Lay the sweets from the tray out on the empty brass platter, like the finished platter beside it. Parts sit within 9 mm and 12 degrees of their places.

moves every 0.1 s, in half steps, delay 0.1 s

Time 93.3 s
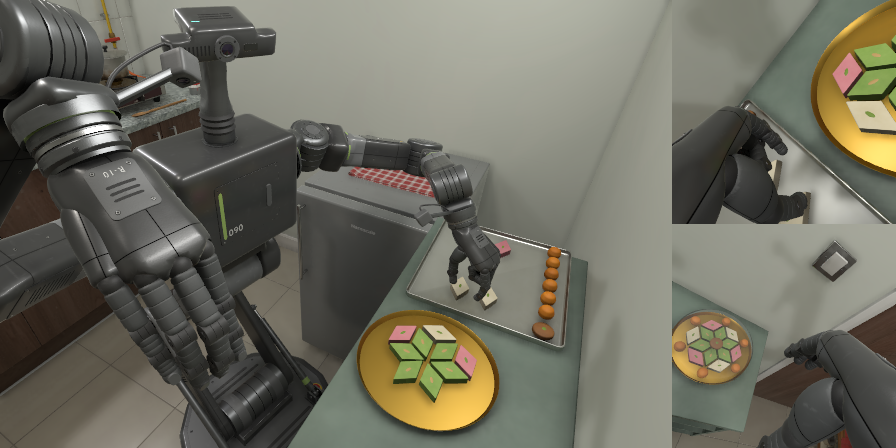C535 R465563309500600500576500435096t515488623i521606624m504606625r487607622l472604602e396574315 L567647410498600503436496577028t515483624i515423626m506457574r490460566l479461559e555617501

L509498556495512497500
L506498526
L501498505
L500500500500500500500
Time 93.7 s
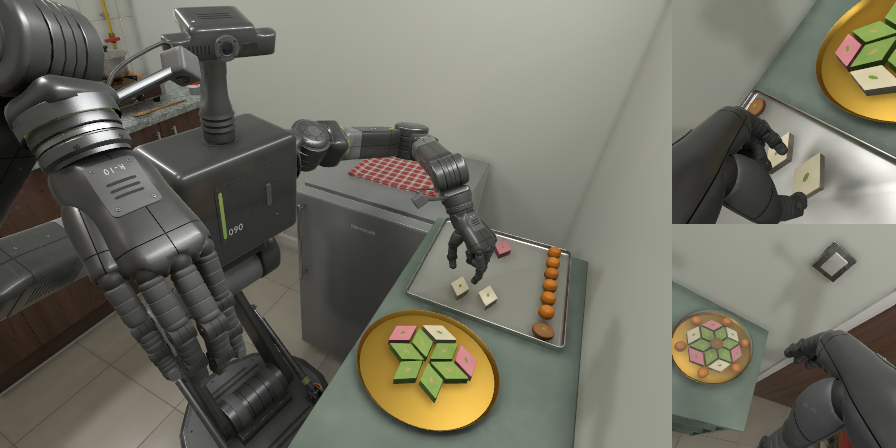C535 R465563309500600500576500435096t515488623i521606624m504606625r487607622l472604602e396574315 L569647420500600499442500582028t515483624i515423626m506457574r490460566l479461559e548612517

hold
hold
L497522501502500501500
L497544501
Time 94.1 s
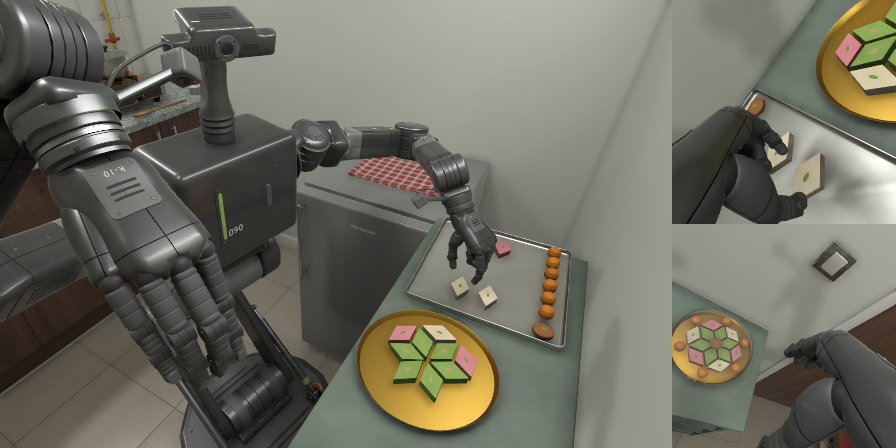C535 R465563309500600500576500435096t515488623i521606624m504606625r487607622l472604602e396574315 L569647420500600499442501582028t515483624i515423626m506457574r490460566l479461559e548612518

L498550499
L500538500t500497500i500504500
L498522499t500495500i500507500
L497512501t500495500
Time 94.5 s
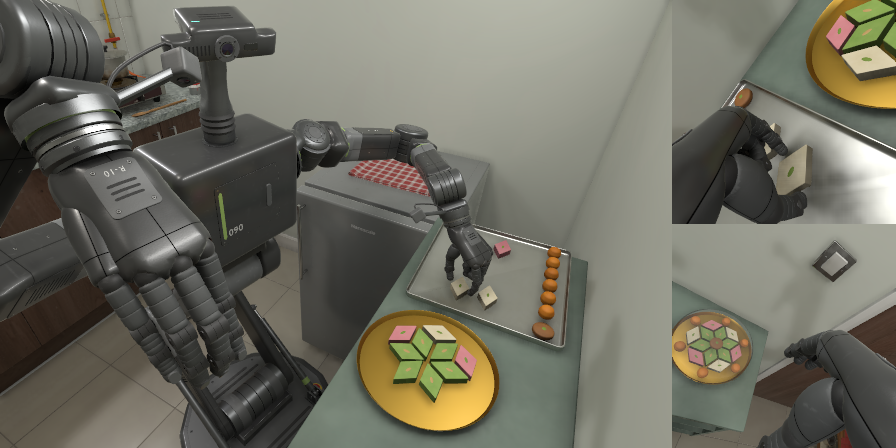C535 R465563309500600500576500435096t515488623i521606624m504606625r487607622l472604602e396574315 L569657420500600500442499582026t515482624i515425626m507457574r490460566l479461559e548614518

Lt500495500i500507500
Lt500496500i500507500
Lt500499500i500504499
Lt500495499i501507498m500500497r500499498l500499498
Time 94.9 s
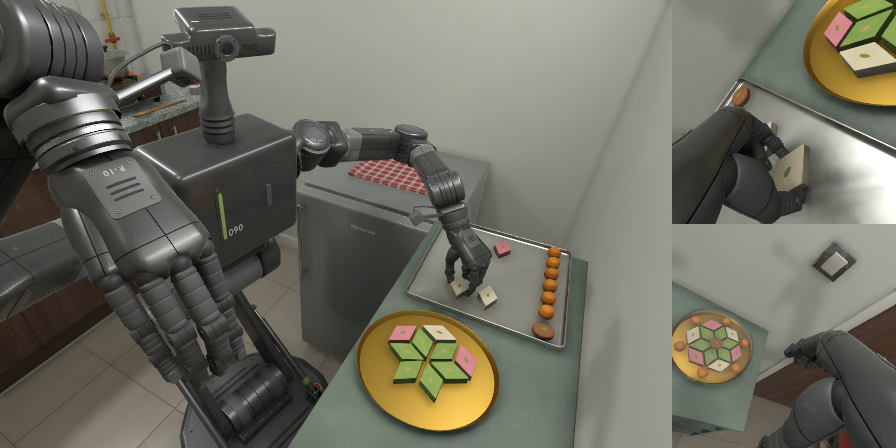C535 R465563309500600500576500435096t515488623i521606624m504606625r487607622l472604602e396574315 L569658420500600500442500582020t515479625i515430626m507457574r490460566l479461559e548615518

Lr500500497l501500497
L500490500t501491498i501508498m500500497
L500472500500502500500m500500497r500500497l500500498
L497456498500500500500t500492499m500500497r500500497l500499498
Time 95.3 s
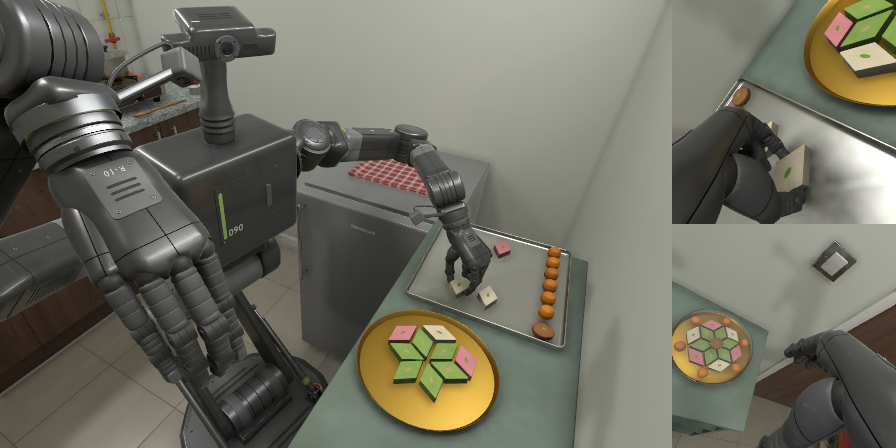C535 R465563309500600500576500435096t515488623i521606624m504606625r487607622l472604602e396574315 L569657420500600500442499582020t515479624i515432625m507457571r490460563l479461557e548615518

L491450492500496500500
L475458479500490500500t500493499m500500497r500499498l500499498
L459470463500486500500e523508453
L443486446500484500500e528518431
